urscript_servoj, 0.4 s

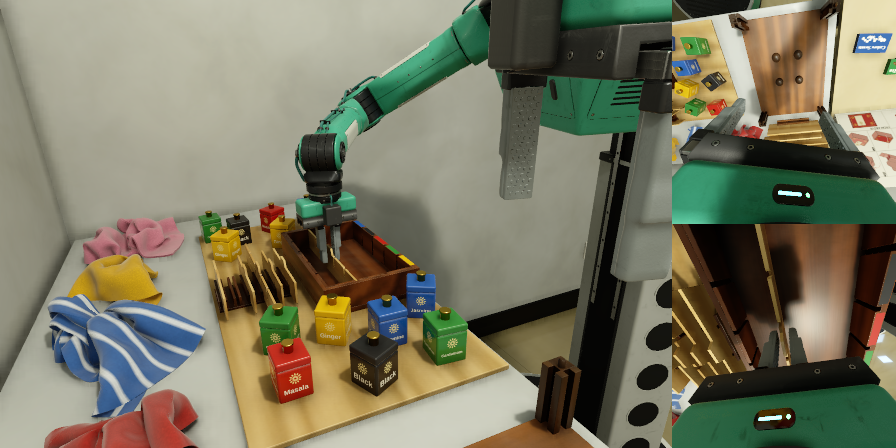R joints 58 26 -84 100 61 -85 -33, 502 -53 815, -1 3 -100, -96 -29 0, 15. L joints -48 81 61 120 91 -104 23, 385 528 1100, 0 0 -100, 0 100 0, 110. Torso joints 695. Base. Camera 527 753 1187, -5 -93 -35, -100 7 -6
servoj([1.0036, 0.4572, -1.4746, 1.7515, 1.0572, -1.4798, -0.5796]) # right
rq_move(220) # right
servoj([-0.8294, 1.4153, 1.0645, 2.0968, 1.5942, -1.8201, 0.4006]) # left
rq_move(0) # left
set_torso([0.695])
set_base([0.000, 0.000, 0.0000])

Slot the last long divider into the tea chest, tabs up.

servoj([1.0505, 0.4618, -1.4382, 1.7928, 1.1089, -1.5414, -0.5648]) # right
set_base([0.000, 0.000, -0.0001])
